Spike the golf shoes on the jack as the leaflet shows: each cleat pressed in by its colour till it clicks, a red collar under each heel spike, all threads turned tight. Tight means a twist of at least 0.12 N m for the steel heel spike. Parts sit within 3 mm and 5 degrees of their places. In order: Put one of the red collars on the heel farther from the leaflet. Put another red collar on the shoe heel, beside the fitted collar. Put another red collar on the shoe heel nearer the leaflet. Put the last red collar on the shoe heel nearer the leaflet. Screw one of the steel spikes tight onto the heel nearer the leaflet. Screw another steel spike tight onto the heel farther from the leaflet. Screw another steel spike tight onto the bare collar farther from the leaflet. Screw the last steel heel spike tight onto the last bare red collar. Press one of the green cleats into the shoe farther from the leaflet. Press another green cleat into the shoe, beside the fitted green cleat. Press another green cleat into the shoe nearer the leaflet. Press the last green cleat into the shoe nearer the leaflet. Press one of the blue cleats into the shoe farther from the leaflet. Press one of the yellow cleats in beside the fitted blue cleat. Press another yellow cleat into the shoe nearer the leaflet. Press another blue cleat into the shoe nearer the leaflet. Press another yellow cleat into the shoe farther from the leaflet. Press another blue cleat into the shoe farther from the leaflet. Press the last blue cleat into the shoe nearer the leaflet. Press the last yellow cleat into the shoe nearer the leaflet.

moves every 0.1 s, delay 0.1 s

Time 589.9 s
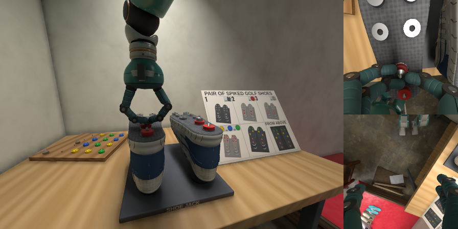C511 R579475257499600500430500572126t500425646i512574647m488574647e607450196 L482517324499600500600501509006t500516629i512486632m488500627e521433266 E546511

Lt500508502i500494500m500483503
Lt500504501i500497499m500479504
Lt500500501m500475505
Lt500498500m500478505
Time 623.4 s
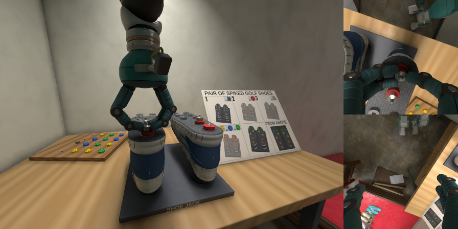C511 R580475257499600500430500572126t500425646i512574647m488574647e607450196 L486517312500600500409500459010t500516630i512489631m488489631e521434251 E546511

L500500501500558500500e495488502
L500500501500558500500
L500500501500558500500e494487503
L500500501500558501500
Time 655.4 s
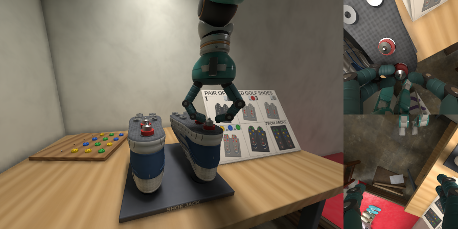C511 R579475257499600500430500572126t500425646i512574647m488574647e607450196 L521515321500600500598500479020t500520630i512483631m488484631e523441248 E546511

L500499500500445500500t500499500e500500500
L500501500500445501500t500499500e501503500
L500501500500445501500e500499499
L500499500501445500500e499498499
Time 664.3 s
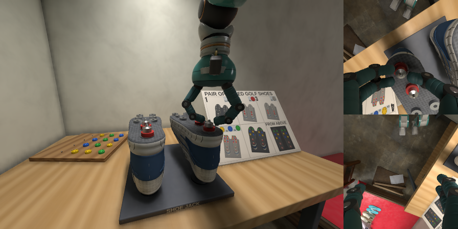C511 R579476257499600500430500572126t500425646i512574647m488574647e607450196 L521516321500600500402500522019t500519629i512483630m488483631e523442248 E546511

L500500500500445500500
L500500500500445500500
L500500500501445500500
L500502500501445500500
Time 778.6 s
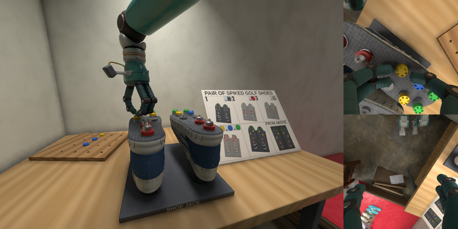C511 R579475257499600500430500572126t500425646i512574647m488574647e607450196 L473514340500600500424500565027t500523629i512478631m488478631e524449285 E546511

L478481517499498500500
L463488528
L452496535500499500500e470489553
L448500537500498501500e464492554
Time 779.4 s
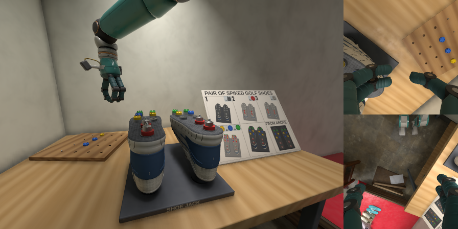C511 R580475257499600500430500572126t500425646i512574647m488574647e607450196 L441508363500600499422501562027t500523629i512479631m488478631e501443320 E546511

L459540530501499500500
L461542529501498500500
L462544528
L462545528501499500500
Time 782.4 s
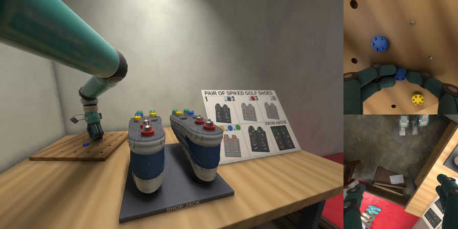C511 R579475257499600500430500572126t500425646i512574647m488574647e607450196 L400557393500600500418500558015t500518630i512485631m488486631e454479345 E546511

L500501500t500499499i500501499m500501499
Lt500495498i500501499
Li500502499
L500498500t500497499
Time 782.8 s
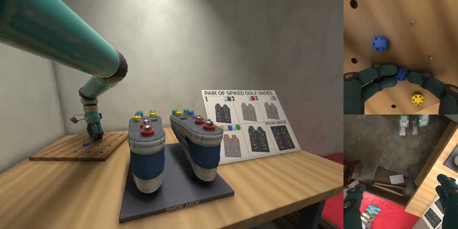C511 R579475257499600500430500572126t500425646i512574647m488574647e607450196 L400557393500600500418500557015t500518629i512486630m488487631e454479345 E546511

L500494500m500501499
L500489500
L502483499
L508478496500502500500
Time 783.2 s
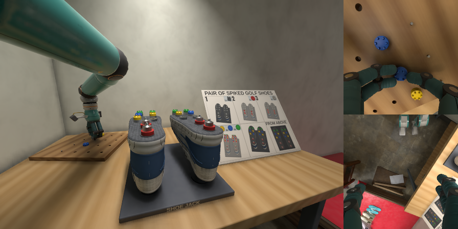C511 R579475257499600500430500572126t500425646i512574647m488574647e607450196 L400553392500600500418500557015t500518629i512485631m488486630e455477345 E546511

L516475491500503500500
L525470486500503500500i500503498m500502499
L534464480500503500500
L539461477500503500500i500504498e545465485
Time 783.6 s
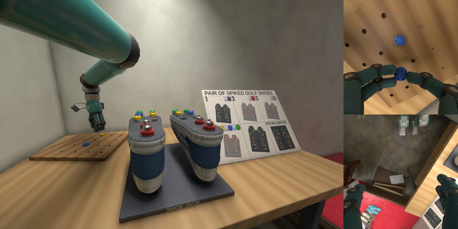C511 R579475257499600500430500572126t500425646i512574647m488574647e607450196 L409541388500600500421500561015t500518629i512485631m488486630e465468344 E546511

L540460477500503500500t500497499
L539461477499503500500
L539461476499503500500
L540461476499503500500
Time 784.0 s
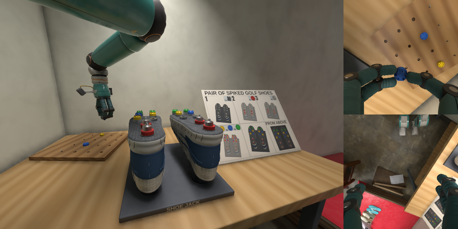C511 R579475257499600500430500572126t500425646i512574647m488574647e607450196 L426524377500600501423499564015t500518629i512485630m488486630e484454335 E546511

L541461476499503500500
L543466475499503500500
L546475473499503500500
L549485471499503500500
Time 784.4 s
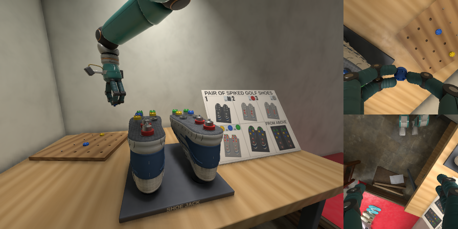C511 R579475257499600500430500572126t500425646i512574647m488574647e607450196 L445508366500600501426499568015t500518629i512485630m488486630e501444321 E546511

L551493470499503500500e534497454
L552498470499502500500e532501451
L552500469499502500500e528504449
L547501472499503500500
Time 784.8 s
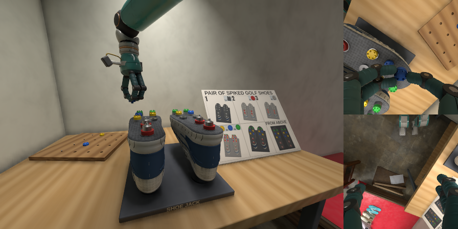C511 R580475257499600500430500572126t500425646i512574647m488574647e607450196 L467505353499600501429499570015t500518629i512485630m488486630e516442300 E546511

L539503476499503499500
L529507483499503499500
L519509490
L510508494500501500500
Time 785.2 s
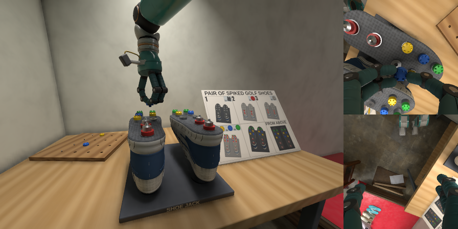C511 R580475257499600500430500572126t500425646i512574647m488574647e607450196 L483508344500600500432500574015t500518629i512485630m488486630e525447281 E546511

L503504498500501500500
hold
hold
hold
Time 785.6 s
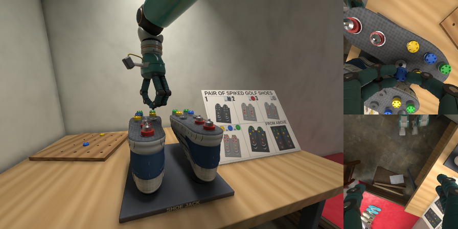C511 R579475257499600500430500572126t500425646i512574647m488574647e607450196 L484509343500600500433500574015t500518629i512485630m488486630e525448280 E546511

L500508499
L500516499
L500515500
L500510501
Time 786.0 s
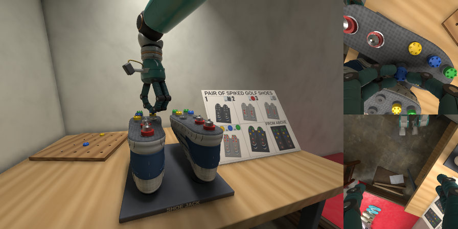C511 R580475257499600500430500572126t500425646i512574647m488574647e607450196 L484514343500600500433500574015t500518629i512485630m488486630e526451280 E546511

L500507500
L500506500t500498499i500505497
L500504500
L500503500
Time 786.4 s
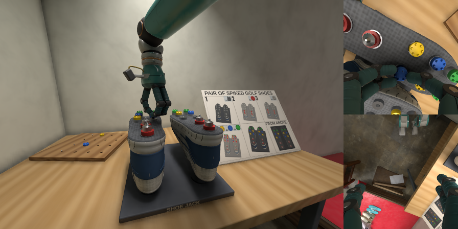C511 R579475257499600500430500572126t500425646i512574647m488574647e607450196 L484516343500600500433500574015t500518629i512486630m488486630e526452281 E546511

L500502500
hold
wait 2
L500503500t500493497i500508496m500505498
L500505500t500487493i500513493m500510495
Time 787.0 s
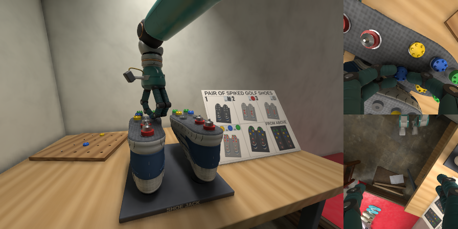C511 R579475257499600500430500572126t500425646i512574647m488574647e607450196 L484517343500600500433500574015t500518629i512486630m488487630e526453281 E546511

L500507500t500483490i500515491m500513493
L500509500
L500511500i500516491
L500511500t500482489i500515493m500514492
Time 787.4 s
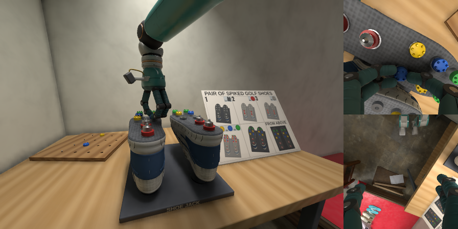C511 R580475257499600500430500572126t500425646i512574647m488574647e607450196 L484518343500600501433499574014t500518629i512486629m488487630e526453281 E546511

L500511500
hold
L500507500
L500504500
L500500500e499495500
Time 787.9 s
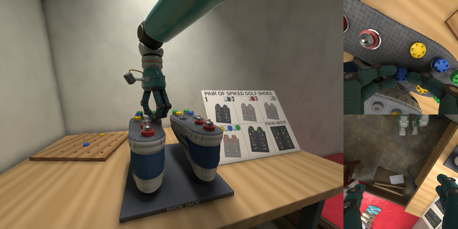C511 R580475257499600500430500572126t500425646i512574647m488574647e607450197 L484518343500600501433499574014t500518629i512486629m488487630e526453281 E546511

L500497500
L500496500
Lt500484490i500514493m500513493
Lt500483488i500516491m500515491
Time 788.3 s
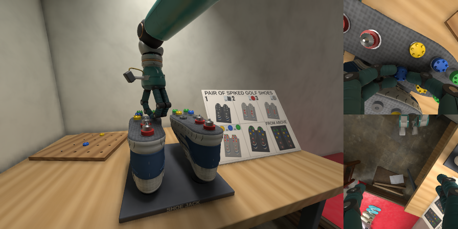C511 R579475257499600500430500572126t500425646i512574647m488574647e607450196 L484517343500600500433500574014t500517630i512486631m488487631e526452280 E546511

hold
Lt500486491i500512493m500511493
Lt500495497i500504498m500504498
Lt500501500i500499500m500499500
Lt500502500i500498500m500498500
Lt500504500i500496500m500496500
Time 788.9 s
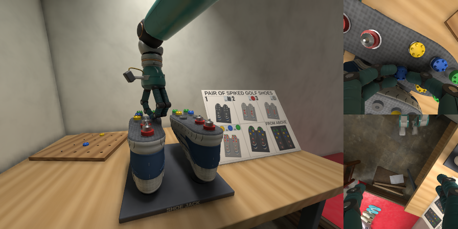C511 R579475257499600500430500572126t500425646i512574647m488574647e607450196 L484517343500600500433500574014t500517630i512485631m488487631e526452280 E546511

Lt500505500i500495500m500495500
Lt500505500i500494500m500493500
hold
Lt500501499m500496499
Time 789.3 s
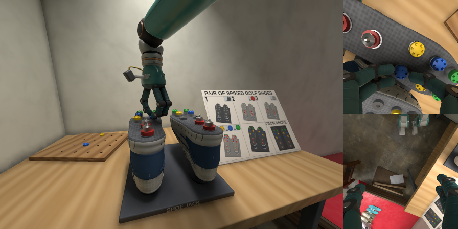C511 R580475257499600500430500572126t500425646i512574647m488574647e607450196 L484516343500600500433500574023t500522630i512481631m488482631e526452280 E546511

hold
L500500500t500499500
L500498500i500500499
L500494500
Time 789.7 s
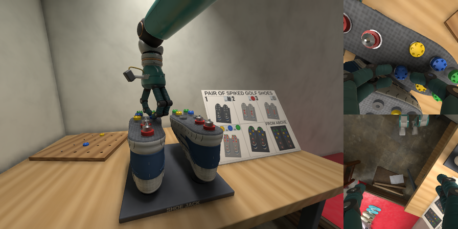C511 R579475257499600500430500572126t500425646i512574647m488574647e607450196 L484516343500600500433500574027t500523629i512478631m488478630e526451280 E546511

L499488500500498500500
L498482501500497500500
L490480504500496500500
L479481509500495500500
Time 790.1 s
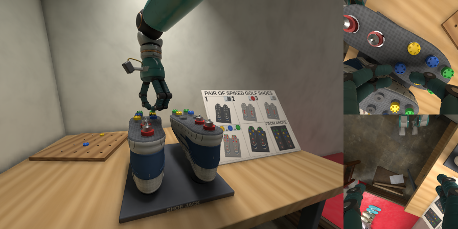C511 R579475257499600500430500572126t500425646i512574647m488574647e607450196 L483510343500600500431500572027t500522630i512478630m488478630e525449280 E546511

L464487515500494500500
L452494521500494500500
L447499523500494500500e475489549
L447501522500494500500
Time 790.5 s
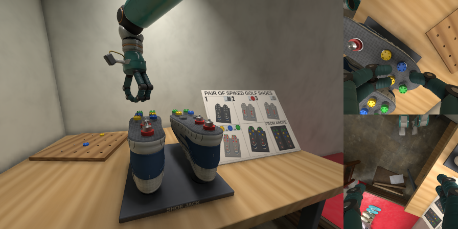C511 R580475257499600500430500572126t500425646i512574647m488574647e607450196 L466506350500600500425500566027t500522630i512478630m488478630e520444294 E546511

L447506521500494500500
L449513521500494501500
L453523520500495501500
L456531519501495500500
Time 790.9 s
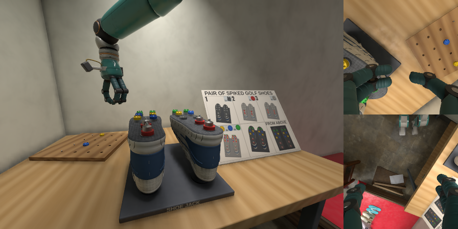C511 R579475257499600500430500572126t500425646i512574647m488574647e607450196 L443510360500600499419500559027t500522630i512478630m488478630e506443315 E546511

L458535518501494500500
L459537517501494500500
L460538516501494500500e465521528
L460538516500494501500e463522525
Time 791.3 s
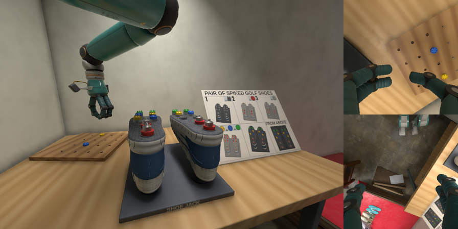C511 R579475257499600500430500572126t500425646i512574647m488574647e607450196 L425525367500600500414501551027t500522630i512478630m488478630e491452331 E546511

L460538516500494501500e462526522
L461537516501494500500
L467532514501494500500
L473526511501495500500
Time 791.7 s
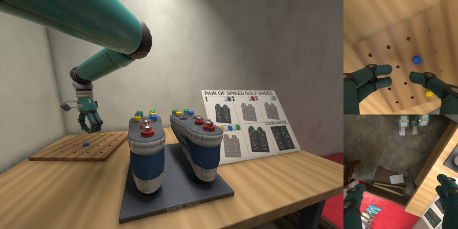C511 R579475257499600500430500572126t500425646i512574647m488574647e607450196 L408542374500600499410501543027t500522630i512478630m488478630e474463341 E546511

L481518508501495500500
L487512505501496501500
L494506502
L499502500500499500500
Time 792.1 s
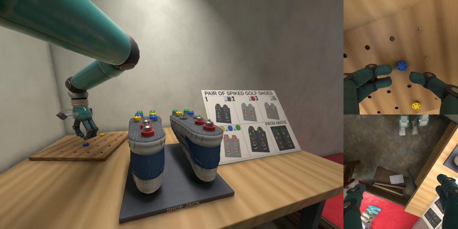C511 R579475257499600500430500572126t500425646i512574647m488574647e607450196 L400549377500600500407500538027t500522630i512478630m488478630e464470344 E546511

hold
L500500500
L500501500
L500508500
L500515500
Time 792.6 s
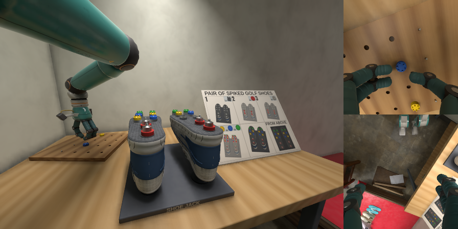C511 R579475257499600500430500572126t500425646i512574647m488574647e607450196 L400550377500600500407500537027t500522630i512478630m488478630e464470344 E546511

L500516501
L500513500
L500509499
L500506500
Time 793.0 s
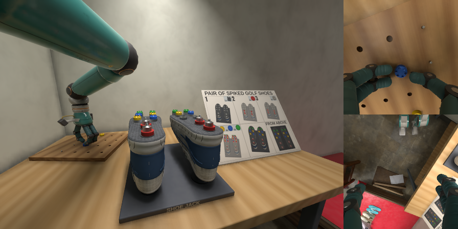C511 R579475257499600500430500572126t500425646i512574647m488574647e607450196 L400556377500600500407500537027t500522630i512478630m488478630e463474344 E546511

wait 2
L500500500
hold
Lt500496500i500504500m500504500
Lt500495500i500505500m500505500
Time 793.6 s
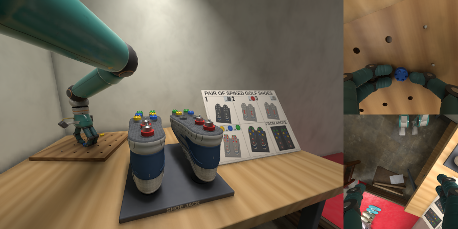C511 R579475257499600500430500572126t500425646i512574647m488574647e607450196 L400557378500600500407500537026t500522630i512479630m488479630e463475344 E546511

hold
Lt500497500i500505500m500505500
Lt500502500i500505500m500505500
Li500505500m500505500
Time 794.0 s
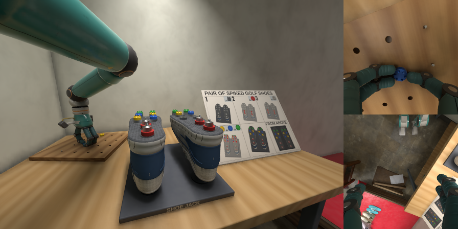C511 R579475257499600500430500572126t500425646i512574647m488574647e607450196 L400557378500600500407500537016t500518630i512485630m488485630e463475344 E546511

Li500500501m500505500
Li500499500m500505500
Lt500498500i500501500m500500499
Lt500496499i500503499m500501499
